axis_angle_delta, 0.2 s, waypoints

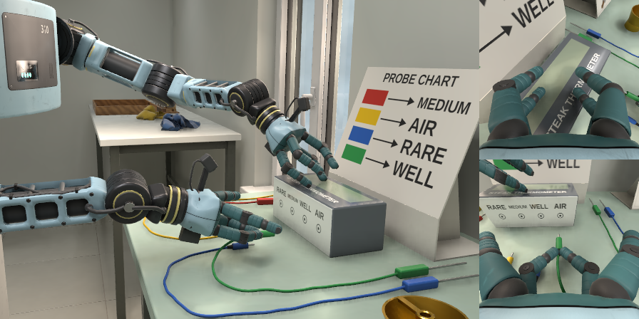R 591 -194 63, 87 40 -29, 41 -91 0, 112, tips 19 -92 115, 19 92 115, -19 8 129, -19 -8 129. L 703 -39 117, 67 -42 -62, -53 -85 0, 46, tips 19 31 131, 19 -31 131, -19 -31 131, -19 31 131. Base. Camera 625 -939 326, -8 98 -20, 100 9 1

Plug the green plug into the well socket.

right position: 2.5 5.7 0.0; rotation: 0.40 -0.86 0.31 1.9; index: 0.0 0.0 0.0; middle: 0.0 -1.3 -0.7; ring: 0.0 1.3 -0.6
left position: 0.0 0.0 -1.0; rotation: 0.63 0.77 0.14 0.7; gripper: 4.6; thumb: 0.0 0.0 0.0; index: 0.0 0.0 0.0; middle: 0.0 0.0 0.0; ring: 0.0 0.7 0.2
base: 0.0 0.0 0.0
